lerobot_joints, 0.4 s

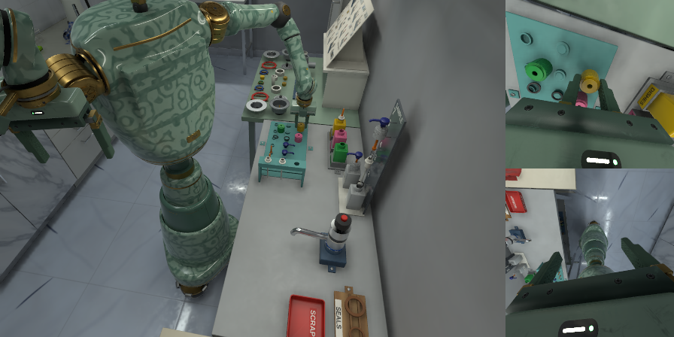R joints 158 78 -118 124 -118 146 -144, 279 -361 522, 0 0 -100, -72 -69 0, 110. L joints 67 81 -119 92 91 -42 149, 266 527 42, 1 0 -100, 86 52 1, 33. Torso joints 458. Base. Camera 782 -453 880, -44 53 -72, 78 63 -1
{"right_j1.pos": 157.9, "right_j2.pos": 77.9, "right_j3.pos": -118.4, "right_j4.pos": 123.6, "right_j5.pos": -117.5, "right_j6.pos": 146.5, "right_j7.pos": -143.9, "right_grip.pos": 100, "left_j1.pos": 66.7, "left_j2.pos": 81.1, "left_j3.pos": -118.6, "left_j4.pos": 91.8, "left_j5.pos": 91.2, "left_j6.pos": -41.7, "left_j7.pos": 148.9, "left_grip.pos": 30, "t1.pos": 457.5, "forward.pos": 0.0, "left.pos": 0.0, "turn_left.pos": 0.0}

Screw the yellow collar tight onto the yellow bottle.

{"right_j1.pos": 157.9, "right_j2.pos": 77.9, "right_j3.pos": -118.4, "right_j4.pos": 123.6, "right_j5.pos": -117.5, "right_j6.pos": 146.4, "right_j7.pos": -143.9, "right_grip.pos": 100, "left_j1.pos": 74.9, "left_j2.pos": 85.1, "left_j3.pos": -111.1, "left_j4.pos": 92.0, "left_j5.pos": 102.1, "left_j6.pos": -59.6, "left_j7.pos": 152.5, "left_grip.pos": 22, "t1.pos": 457.6, "forward.pos": 0.0, "left.pos": 0.0, "turn_left.pos": 0.0}
